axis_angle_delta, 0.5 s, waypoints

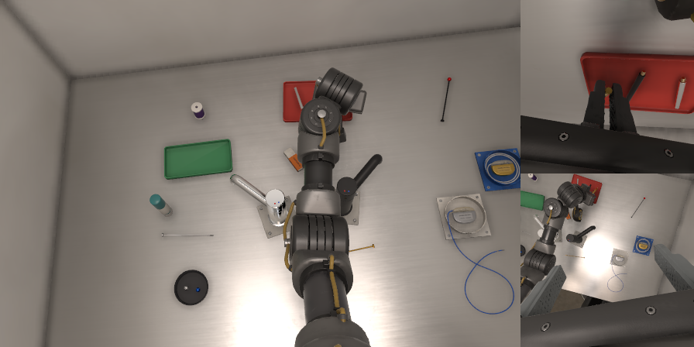R 474 -23 600, 33 19 -93, 50 -86 0, 110. L 713 196 36, 40 -10 -91, 25 97 0, 8. Base. Camera 164 301 976, 37 9 -93, 1 -100 -9

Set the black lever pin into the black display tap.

right position: 0.0 0.0 0.0
left position: -0.5 0.1 -1.5; rotation: -0.40 0.92 0.00 0.5; gripper: 2.3
base: 0.0 0.0 0.0
